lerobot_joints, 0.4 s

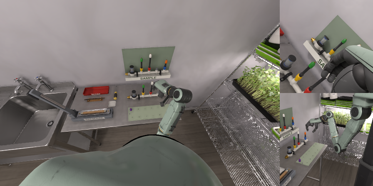R joints 6 17 131 42 -101 -34, 569 105 267, 29 18 -94, 57 76 32, 40, tips 19 26 148, 31 85 150, 8 86 150, -14 48 80. Torso joints 703. Base. Head 25 51. Camera 99 32 818, 57 27 -78, 42 -91 0
{"j1.pos": 6.4, "j2.pos": 16.6, "j3.pos": 130.7, "j4.pos": 42.2, "j5.pos": -101.2, "j6.pos": -34.2, "grip.pos": 35, "thumb_x.pos": 19.2, "thumb_y.pos": 26.1, "thumb_z.pos": 148.4, "index_x.pos": 31.0, "index_y.pos": 85.4, "index_z.pos": 149.9, "middle_x.pos": 8.2, "middle_y.pos": 85.7, "middle_z.pos": 150.1, "ring_x.pos": -13.8, "ring_y.pos": 48.2, "ring_z.pos": 79.8, "t1.pos": 703.3, "forward.pos": 0.0, "left.pos": 0.0, "turn_left.pos": 0.0, "pan.pos": 24.9, "tilt.pos": 51.0}

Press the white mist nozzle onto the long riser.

{"done": true}
